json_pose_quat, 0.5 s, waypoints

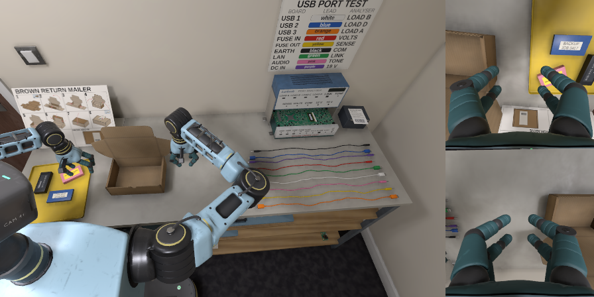R 471 -232 1067, 0 0 -100, 0 100 0, 26, tips 19 -21 131, 19 21 131, -19 21 131, -19 -21 131. L 504 197 996, 1 -3 -100, -7 100 -3, 63, tips 19 40 131, 19 -40 131, -19 -40 131, -19 40 131. Base. Camera -60 -315 1849, 59 -7 -80, -8 -100 3
{"right": {"position": [0.471, -0.232, 1.067], "rotation": [0.001, 0.001, -1.000, -0.002], "gripper": 0.026, "thumb": [0.019, -0.021, 0.131], "index": [0.019, 0.021, 0.131], "middle": [-0.019, 0.021, 0.131], "ring": [-0.019, -0.021, 0.131]}, "left": {"position": [0.504, 0.197, 0.996], "rotation": [0.003, -0.036, 0.999, -0.016], "gripper": 0.063, "thumb": [0.019, 0.040, 0.131], "index": [0.019, -0.040, 0.131], "middle": [-0.019, -0.040, 0.131], "ring": [-0.019, 0.040, 0.131]}, "base": [0.000, 0.000, 0.000]}

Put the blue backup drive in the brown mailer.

{"right": {"position": [0.471, -0.231, 1.067], "rotation": [0.000, 0.001, -1.000, -0.001], "index": [0.019, 0.021, 0.132], "middle": [-0.019, 0.021, 0.132]}, "left": {"position": [0.472, 0.290, 1.002], "rotation": [0.000, -0.515, 0.857, 0.000], "index": [0.019, -0.039, 0.131]}}
